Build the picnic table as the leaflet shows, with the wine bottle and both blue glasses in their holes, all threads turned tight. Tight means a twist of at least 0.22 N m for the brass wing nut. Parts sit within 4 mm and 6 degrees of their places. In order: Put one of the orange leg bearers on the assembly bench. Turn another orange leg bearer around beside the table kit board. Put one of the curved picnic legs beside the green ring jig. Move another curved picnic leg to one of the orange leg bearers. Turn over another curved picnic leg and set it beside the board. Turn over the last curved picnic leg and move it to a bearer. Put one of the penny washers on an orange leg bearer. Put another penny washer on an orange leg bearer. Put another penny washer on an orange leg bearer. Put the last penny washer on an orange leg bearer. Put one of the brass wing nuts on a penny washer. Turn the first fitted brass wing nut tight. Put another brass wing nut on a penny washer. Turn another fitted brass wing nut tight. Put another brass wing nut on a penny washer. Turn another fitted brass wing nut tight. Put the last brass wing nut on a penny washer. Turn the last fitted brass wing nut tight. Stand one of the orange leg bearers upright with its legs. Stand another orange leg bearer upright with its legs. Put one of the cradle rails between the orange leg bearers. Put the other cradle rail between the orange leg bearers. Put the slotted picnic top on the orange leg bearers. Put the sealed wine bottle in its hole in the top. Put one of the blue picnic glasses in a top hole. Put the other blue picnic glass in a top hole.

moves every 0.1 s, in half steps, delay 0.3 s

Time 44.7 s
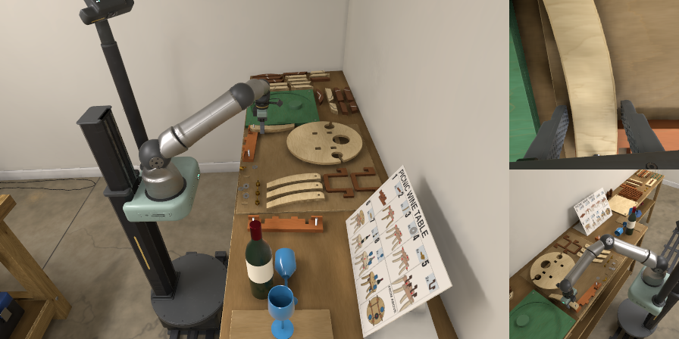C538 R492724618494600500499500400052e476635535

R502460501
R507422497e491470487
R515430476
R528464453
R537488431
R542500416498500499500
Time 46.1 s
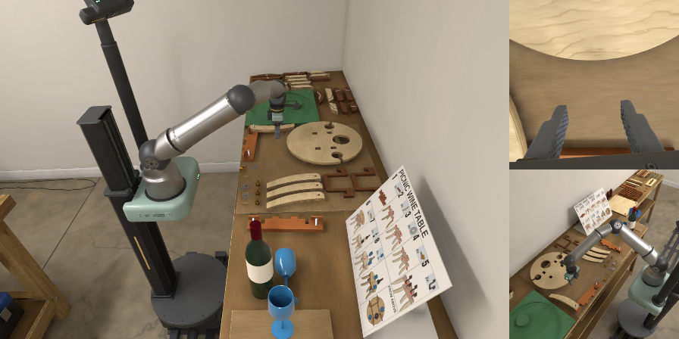C538 R510712586496600501499501400052e478625505

R547506409
R547508409e496508443
R548508407e496512443
R547506409499500497500e495512449
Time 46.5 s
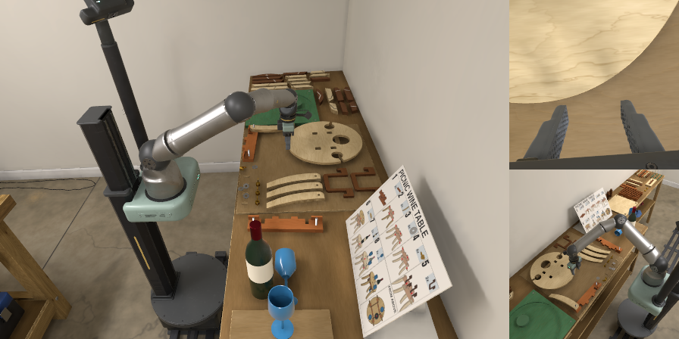C538 R521714563498600500499500400052e477624491

R547506409
R547506409
R547508409
R544508417499500497500
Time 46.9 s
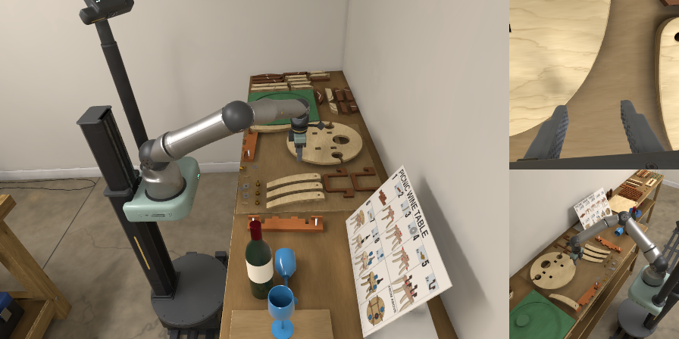C538 R532716543499600500499500400052e476626479

R526504448
R508500484
hold
R500500500
